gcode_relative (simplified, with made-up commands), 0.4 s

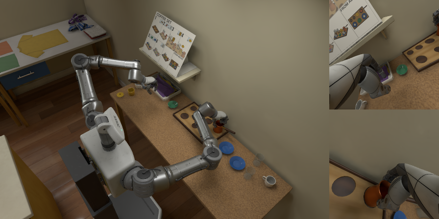R 803 -89 73, 2 -15 -99, 97 -24 6, 44, tips 13 18 134, 26 78 135, 7 80 135, -11 46 60. L 553 346 214, 8 1 -100, -99 -9 -8, 13, tips 15 -30 134, 16 -72 136, 7 -47 80, -11 -44 72. Base. Camera -116 -690 1360, 40 54 -74, 79 -61 -1

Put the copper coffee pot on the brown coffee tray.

T1 G91 G1 X-1.6 Y-0.1 Z-1.4 A0.0 B-0.7 C0.0 S45.6
T1 M100 (thumb) 1.0 -19.2 3.0
T1 M100 (index) 1.3 9.6 2.2
T1 M100 (middle) -0.3 9.7 2.0
T2 G91 G1 X0.0 Y0.0 Z0.0 A0.0 B0.0 C0.0 S13.1
